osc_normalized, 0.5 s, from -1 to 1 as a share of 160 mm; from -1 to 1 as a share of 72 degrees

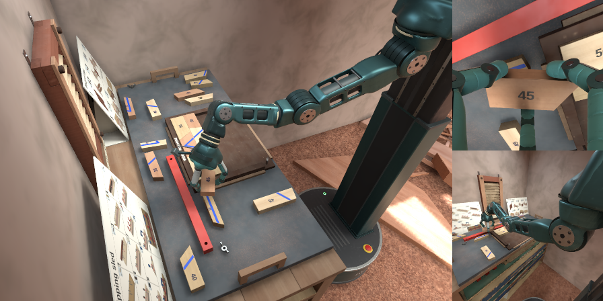R 733 -16 115, 10 2 -99, -79 -61 -9, 55, tips 0 -34 151, 29 17 151, -35 20 153. Base. Camera 901 556 872, -27 -64 -72, -92 39 1

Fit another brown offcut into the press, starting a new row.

[0.000, 0.000, 0.000, 0.000, 0.000, 0.000, 0.45, 0.000, 0.000, 0.000, 0.000, 0.000, 0.000, 0.000, 0.000, 0.000, -0.352, 0.000, 0.002]
